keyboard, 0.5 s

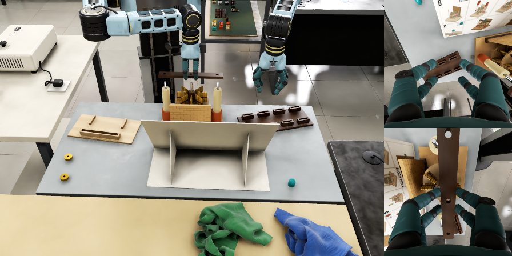R -12 711 1127, 0 100 0, 5 0 100, 21, tips 19 -18 130, 19 19 131, -19 19 130, -19 -18 130. L 254 692 1010, 0 100 0, -97 0 23, 41, tips 19 28 131, 19 -29 131, -19 -29 131, -19 29 131. Base. Camera 1754, -1 65 76, 100 1 0

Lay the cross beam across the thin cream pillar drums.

R> d2 f4 s21 i1 q1 x14
